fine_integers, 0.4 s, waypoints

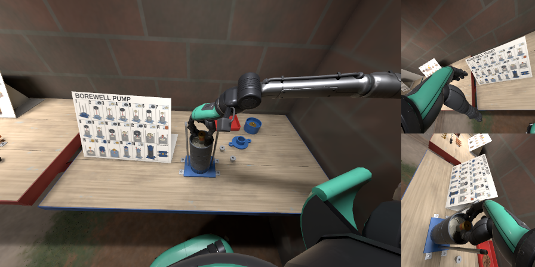R 427 -155 969, 7 -4 -100, 72 70 2, 28, tips 15 25 124, 24 68 125, 6 68 125, -10 41 65, -22 40 58. L 425 247 1210, 0 0 -100, -100 0 0, 96, tips 15 12 123, 21 -106 124, 4 -106 125, -13 -107 122, -28 -104 102. Base. Head -20 40. Camera 128 -29 1308, 64 -26 -72, -34 -94 4
42692,-15453,96892,11950,28202,-160,2771,1496,2546,12395,2368,6849,12522,611,6786,12534,-1035,4057,6533,-2216,3991,5807,42534,24701,120984,-22200,22171,-16,9600,1506,1202,12308,2108,-10567,12423,399,-10621,12530,-1252,-10690,12154,-2812,-10439,10221,0,0,0,-3494,6992

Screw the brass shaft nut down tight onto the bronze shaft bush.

42859,-15534,96998,2345,30568,412,2756,1483,2559,12395,2367,6857,12521,610,6782,12538,-1041,4056,6547,-2114,3993,5896,42562,24693,121012,-22196,22174,-12,9600,1506,1202,12308,2108,-10567,12423,399,-10621,12530,-1252,-10690,12154,-2812,-10439,10221,17,-17,-6,-3492,6991
